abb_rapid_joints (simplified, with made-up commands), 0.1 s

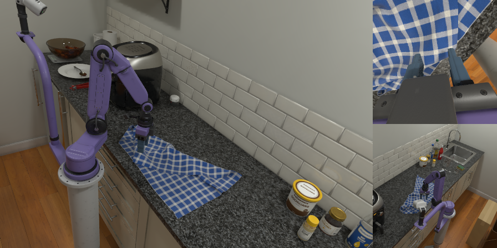R joints -42 64 0 147 0 33 27, 280 14 74, 0 0 -100, -77 -64 0, 47. Camera -245 -765 809, 60 60 -53, 77 -62 16
MoveAbsJ [-41.7,64.5,0.1,147.0,0.4,33.0,27.0], v10, fine, tool0;
g_MoveTo 46.9;

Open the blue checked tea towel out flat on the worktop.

MoveAbsJ [-41.4,64.2,0.6,147.3,0.4,32.2,26.9], v20, fine, tool0;
